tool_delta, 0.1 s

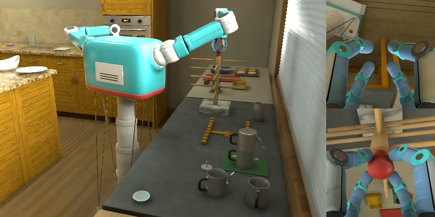R 339 281 1869, 0 100 -1, -37 0 93, 32, tips 0 -23 123, 23 0 123, 0 23 123, -23 0 123. L -330 393 2163, 0 100 1, -55 0 84, 29, tips 0 21 123, 21 0 123, 0 -21 123, -21 0 124. Base. Camera 664, 0 33 94, 100 0 0

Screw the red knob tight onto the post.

R499500500500500459503t500499500i502500500m500501500r499500500 L500500500500500500499t500500500i500500500m500500500r500500500 B500500500
